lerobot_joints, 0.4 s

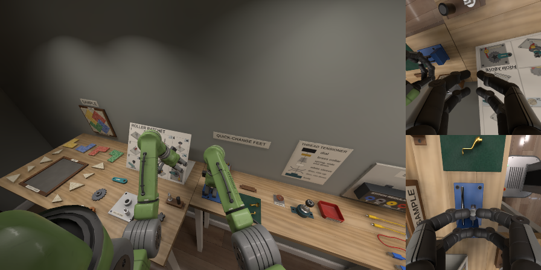R joints -36 20 50 38 54 -140 -93, 510 113 60, 0 0 -100, -100 -5 0, 7, tips 19 -12 130, 18 12 131, -18 6 129, -18 -6 129. L joints 23 -13 75 69 81 -147 -58, 529 296 157, 38 -22 -90, 29 95 -10, 10, tips 18 13 147, 18 -13 147, -18 -13 146, -18 13 147. Torso joints 741. Base. Camera 116 30 704, 77 26 -59, 32 -95 0
{"right_j1.pos": -36.0, "right_j2.pos": 20.2, "right_j3.pos": 50.4, "right_j4.pos": 38.3, "right_j5.pos": 53.8, "right_j6.pos": -140.1, "right_j7.pos": -93.1, "right_grip.pos": 6, "right_thumb_x.pos": 18.9, "right_thumb_y.pos": -11.6, "right_thumb_z.pos": 130.2, "right_index_x.pos": 18.4, "right_index_y.pos": 11.6, "right_index_z.pos": 130.6, "right_middle_x.pos": -18.4, "right_middle_y.pos": 6.1, "right_middle_z.pos": 129.3, "right_ring_x.pos": -18.4, "right_ring_y.pos": -5.7, "right_ring_z.pos": 129.4, "left_j1.pos": 23.3, "left_j2.pos": -13.4, "left_j3.pos": 74.7, "left_j4.pos": 69.1, "left_j5.pos": 81.5, "left_j6.pos": -147.1, "left_j7.pos": -58.1, "left_grip.pos": 8, "left_thumb_x.pos": 18.4, "left_thumb_y.pos": 13.2, "left_thumb_z.pos": 146.5, "left_index_x.pos": 18.4, "left_index_y.pos": -13.0, "left_index_z.pos": 146.6, "left_middle_x.pos": -18.4, "left_middle_y.pos": -12.6, "left_middle_z.pos": 146.1, "left_ring_x.pos": -18.4, "left_ring_y.pos": 13.4, "left_ring_z.pos": 146.9, "t1.pos": 741.0, "forward.pos": 0.0, "left.pos": 0.0, "turn_left.pos": 0.0}

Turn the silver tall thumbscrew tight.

{"right_j1.pos": -34.9, "right_j2.pos": 21.3, "right_j3.pos": 54.3, "right_j4.pos": 30.2, "right_j5.pos": 49.8, "right_j6.pos": -133.9, "right_j7.pos": -60.6, "right_grip.pos": 0, "right_thumb_x.pos": 18.8, "right_thumb_y.pos": -6.8, "right_thumb_z.pos": 127.6, "right_index_x.pos": 18.4, "right_index_y.pos": 2.6, "right_index_z.pos": 125.6, "right_middle_x.pos": -18.4, "right_middle_y.pos": -0.7, "right_middle_z.pos": 125.5, "right_ring_x.pos": -18.4, "right_ring_y.pos": 1.2, "right_ring_z.pos": 125.6, "left_j1.pos": 23.3, "left_j2.pos": -13.3, "left_j3.pos": 74.6, "left_j4.pos": 69.0, "left_j5.pos": 81.5, "left_j6.pos": -147.0, "left_j7.pos": -58.1, "left_grip.pos": 8, "left_thumb_x.pos": 18.4, "left_thumb_y.pos": 13.4, "left_thumb_z.pos": 146.6, "left_index_x.pos": 18.4, "left_index_y.pos": -13.1, "left_index_z.pos": 146.5, "left_middle_x.pos": -18.4, "left_middle_y.pos": -12.9, "left_middle_z.pos": 146.2, "left_ring_x.pos": -18.4, "left_ring_y.pos": 13.0, "left_ring_z.pos": 146.1, "t1.pos": 741.0, "forward.pos": 0.0, "left.pos": 0.0, "turn_left.pos": 0.0}
